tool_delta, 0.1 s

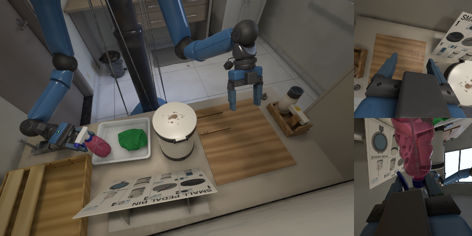R -396 578 284, 95 23 -19, 19 0 98, 60. L 219 448 352, 12 82 -56, -98 0 -21, 80. Base. Camera 1560, -4 83 56, 100 5 0

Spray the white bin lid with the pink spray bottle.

R467513506498500503498 L500500500 B500500500
